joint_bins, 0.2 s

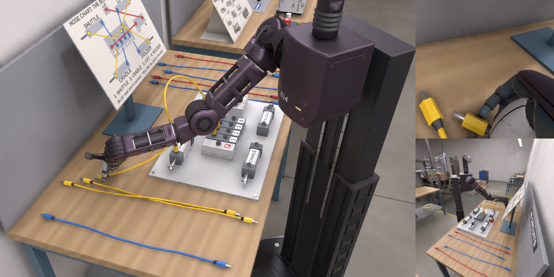R joints 42 2 17 41 -45 -71 110, 590 -335 875, 34 0 -94, -30 -95 -10, 14, tips 13 20 105, 13 58 105, 5 36 62, -8 34 55, -18 33 50. Torso joints 812. Base. Camera 725 696 1839, -35 -69 -64, -89 46 -1

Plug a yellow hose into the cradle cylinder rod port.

129 128 128 125 128 129 129 44 128 128 128 128 128 128 128 128 128 128 128 128 128 128 128 128 128 128 128
